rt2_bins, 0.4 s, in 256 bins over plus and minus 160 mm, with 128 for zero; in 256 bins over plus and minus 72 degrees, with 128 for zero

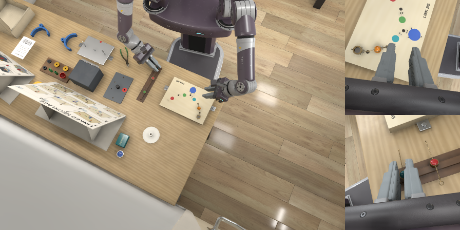R 366 -94 831, 26 70 -66, 94 -35 0, 12. L 460 183 902, 0 -65 -76, -100 0 0, 25. Base. Camera 955 234 2109, -28 -14 -95, -28 96 -5

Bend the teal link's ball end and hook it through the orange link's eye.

0 144 167 156 123 129 135 255 128 128 128 128 128 128 188 128 128 128
